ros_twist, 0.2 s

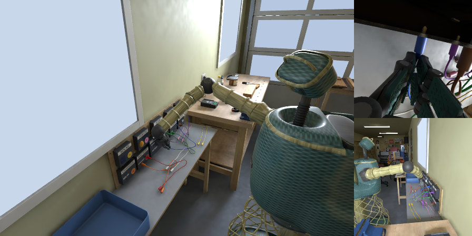R 763 -256 57, -5 -50 -86, -25 -83 50, 5. Base. Camera 325 843 942, 27 -84 -48, -96 -29 -2

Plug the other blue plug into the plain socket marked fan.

twist: {linear: {x: 0.010, y: -0.002, z: 0.002}, angular: {x: 0.00, y: -0.01, z: -0.01}}
gripper: {position: 0.000}
cmd_vel: {linear: {x: 0.000, y: 0.000}, angular: {z: 0.00}}
